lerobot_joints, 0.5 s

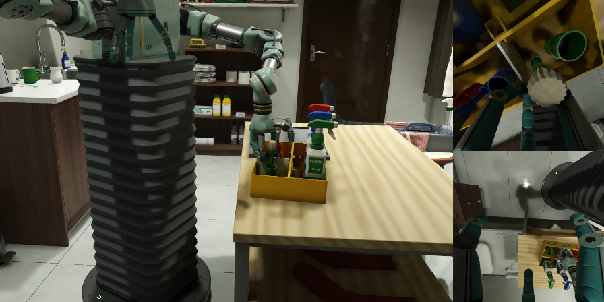R joints 112 71 -82 125 -120 140 95, 339 -345 437, 0 0 -100, 0 100 0, 142, tips 0 -82 147, 71 41 147, -71 41 147. L joints 79 15 -109 86 -125 81 -18, 503 43 91, 4 1 -100, 34 -94 0, 0, tips 0 10 146, 6 -4 146, -5 -4 146. Torso joints 490. Base. Camera 1038 -1097 525, -48 82 -31, 86 51 1
{"right_j1.pos": 112.0, "right_j2.pos": 70.6, "right_j3.pos": -81.6, "right_j4.pos": 125.2, "right_j5.pos": -120.3, "right_j6.pos": 139.9, "right_j7.pos": 95.2, "right_grip.pos": 100, "right_thumb_x.pos": 0.0, "right_thumb_y.pos": -81.8, "right_thumb_z.pos": 146.7, "right_index_x.pos": 70.7, "right_index_y.pos": 40.8, "right_index_z.pos": 146.7, "right_middle_x.pos": -70.7, "right_middle_y.pos": 40.8, "right_middle_z.pos": 146.7, "left_j1.pos": 79.0, "left_j2.pos": 14.6, "left_j3.pos": -108.5, "left_j4.pos": 85.5, "left_j5.pos": -125.5, "left_j6.pos": 80.8, "left_j7.pos": -17.9, "left_grip.pos": 0, "left_thumb_x.pos": 0.0, "left_thumb_y.pos": 10.3, "left_thumb_z.pos": 146.4, "left_index_x.pos": 5.5, "left_index_y.pos": -4.1, "left_index_z.pos": 146.2, "left_middle_x.pos": -5.3, "left_middle_y.pos": -4.1, "left_middle_z.pos": 145.7, "t1.pos": 489.6, "forward.pos": 0.0, "left.pos": 0.0, "turn_left.pos": 0.0}

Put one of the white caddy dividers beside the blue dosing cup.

{"right_j1.pos": 112.0, "right_j2.pos": 70.6, "right_j3.pos": -81.6, "right_j4.pos": 125.2, "right_j5.pos": -120.3, "right_j6.pos": 139.9, "right_j7.pos": 95.2, "right_grip.pos": 100, "right_thumb_x.pos": 0.0, "right_thumb_y.pos": -81.8, "right_thumb_z.pos": 146.7, "right_index_x.pos": 70.7, "right_index_y.pos": 40.8, "right_index_z.pos": 146.8, "right_middle_x.pos": -70.7, "right_middle_y.pos": 40.8, "right_middle_z.pos": 146.8, "left_j1.pos": 83.6, "left_j2.pos": 16.7, "left_j3.pos": -107.2, "left_j4.pos": 90.4, "left_j5.pos": -123.5, "left_j6.pos": 84.5, "left_j7.pos": -16.0, "left_grip.pos": 8, "left_thumb_x.pos": 0.0, "left_thumb_y.pos": 18.1, "left_thumb_z.pos": 146.0, "left_index_x.pos": 12.7, "left_index_y.pos": -7.7, "left_index_z.pos": 146.2, "left_middle_x.pos": -12.1, "left_middle_y.pos": -7.8, "left_middle_z.pos": 145.7, "t1.pos": 489.6, "forward.pos": 0.0, "left.pos": 0.0, "turn_left.pos": 0.0}
